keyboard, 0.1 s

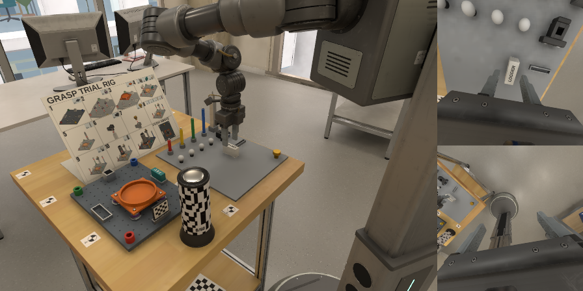R 501 112 987, 0 100 0, 94 0 34, 110. L 35 530 896, 0 100 0, 66 0 75, 44. Base. Camera 601, -1 53 85, 100 1 0

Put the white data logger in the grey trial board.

L> d1 f2 w1
